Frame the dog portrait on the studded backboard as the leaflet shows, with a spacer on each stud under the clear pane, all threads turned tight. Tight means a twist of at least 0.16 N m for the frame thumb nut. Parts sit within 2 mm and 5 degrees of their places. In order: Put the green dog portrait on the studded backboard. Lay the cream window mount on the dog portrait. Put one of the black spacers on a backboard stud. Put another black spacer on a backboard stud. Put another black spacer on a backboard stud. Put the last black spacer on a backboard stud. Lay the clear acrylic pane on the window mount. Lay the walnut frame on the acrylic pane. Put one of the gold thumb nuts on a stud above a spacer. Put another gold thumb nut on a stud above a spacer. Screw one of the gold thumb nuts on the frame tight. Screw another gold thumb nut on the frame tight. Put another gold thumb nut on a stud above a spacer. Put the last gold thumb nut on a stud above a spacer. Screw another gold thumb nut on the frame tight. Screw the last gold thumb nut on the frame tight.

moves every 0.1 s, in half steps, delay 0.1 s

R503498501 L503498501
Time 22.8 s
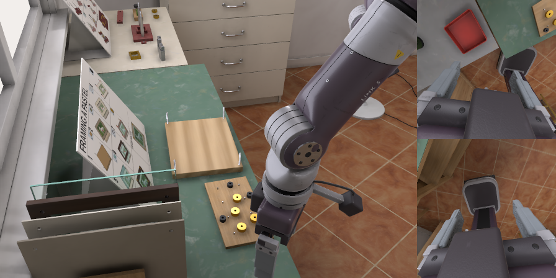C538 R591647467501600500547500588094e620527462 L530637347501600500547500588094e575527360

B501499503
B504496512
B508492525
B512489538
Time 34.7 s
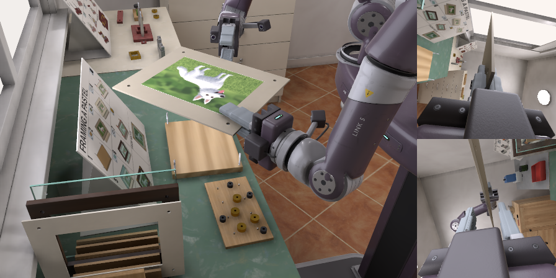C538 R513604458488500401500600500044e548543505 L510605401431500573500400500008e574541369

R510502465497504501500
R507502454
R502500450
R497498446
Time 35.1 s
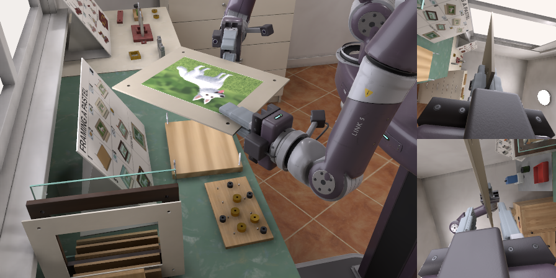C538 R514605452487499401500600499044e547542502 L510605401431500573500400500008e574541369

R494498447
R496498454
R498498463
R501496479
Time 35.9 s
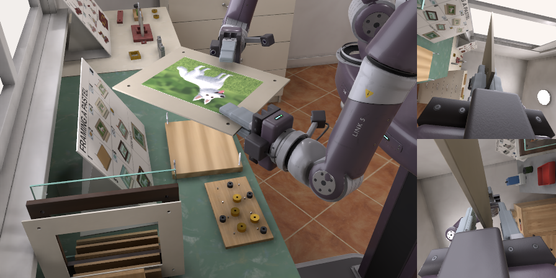C538 R512605438487499401500600499044e545542493 L510605401431500573500400500008e574541369

R502498501500500500473
hold
hold
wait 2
L503498499502500501522
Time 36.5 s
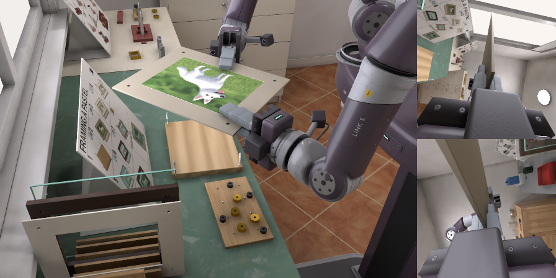C538 R512605439487499401500600499008e545542493 L510605401431500573500400500008e574541369

hold
hold
L504498501
L504498499
L516498489
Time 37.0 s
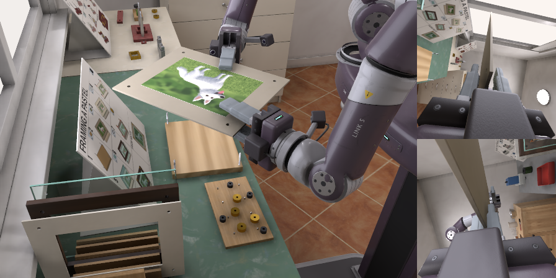C538 R512605439487499401500600499008e545542493 L510605401431500573500400500030e573541369

L532498475
L546498463
L555498455
L558500452
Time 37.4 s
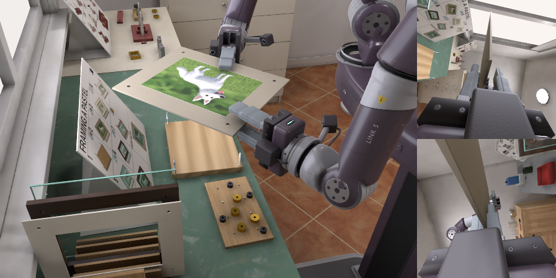C538 R512605439487499401500600499008e545542493 L515604396431500573500400500030e576540365

R502502501 L558500454
R501518515498508499500 L546498463
R500540532499514497500 L534498474
R498564550501522498500 L519500487
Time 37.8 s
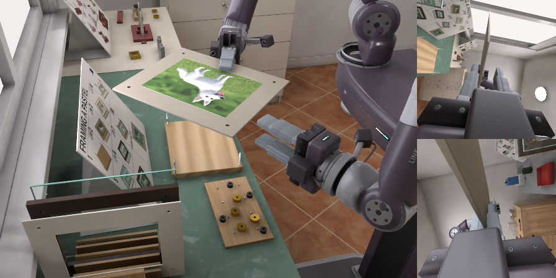C538 R512607440485499401500600499008e545543494 L526604387431499572500400499030e583539358

R499580561501526498500
R499588565501530496500
R501590566502530494500
R505592567503532497500
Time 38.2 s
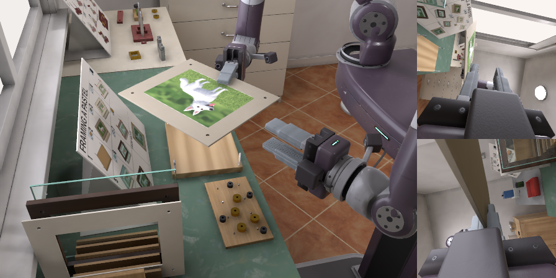C538 R511622451467500406502600499008e541555503 L528605385431499573500400499030e584539356

R507590568503532497500
R507590568503532497500
R509592568503532497500
R511592567503534497500
